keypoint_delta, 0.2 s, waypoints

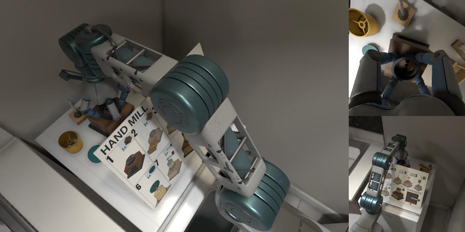R -185 600 363, 1 100 0, 83 0 56, 64, tips 0 -43 157, 41 0 157, 0 41 157, -42 0 157. Base. Camera 696, 4 87 49, 100 -5 0

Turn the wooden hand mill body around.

R502496500517500500477501502t500524491i465500484m500466485r537500484 B500500500
